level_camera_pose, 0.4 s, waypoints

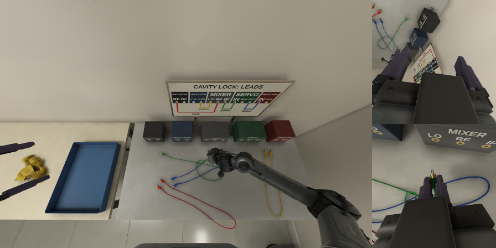R 157 785 181, -14 89 44, 95 0 31, 13. L -430 363 55, 28 79 54, -40 -42 82, 94. Base. Head 0 64. Camera 873, 0 90 44, 100 0 0
R539696295486589544595500531013 L393591264528579554460458582094 B500500500 E500500

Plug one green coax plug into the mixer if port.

R561698300498589546600500504000
